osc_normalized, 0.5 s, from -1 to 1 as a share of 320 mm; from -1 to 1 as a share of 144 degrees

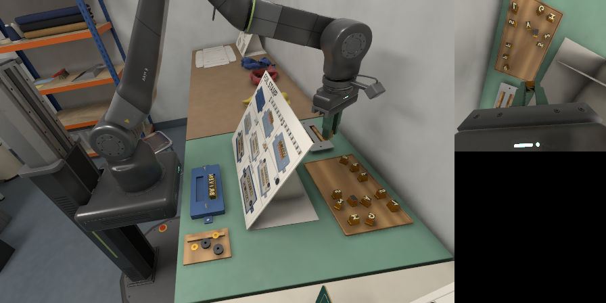R 645 -97 173, 1 0 -100, -88 -47 -1, 17. Base. Camera 370 -568 541, -1 78 -62, 98 -10 -14

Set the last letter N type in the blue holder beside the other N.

[-0.188, 0.039, 0.410, 0.000, 0.001, 0.268, 1.00, 0.000, 0.000, 0.000]
